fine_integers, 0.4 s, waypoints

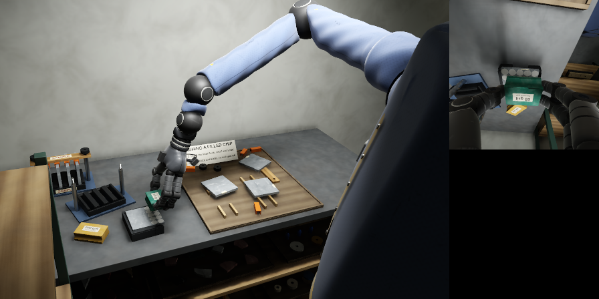R 729 -162 960, 22 32 -92, -83 56 0, 60, tips 0 -44 176, 15 39 178, -15 39 178. Camera 97 611 1654, 41 -78 -46, -87 -49 5
72946,-16163,96049,-13020,24553,2624,6005,0,-4358,17631,1517,3903,17756,-1517,3891,17788

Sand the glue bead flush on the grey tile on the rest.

73027,-16161,96636,-13039,24574,2635,4520,0,-1865,17068,1517,2057,17371,-1517,1955,17378
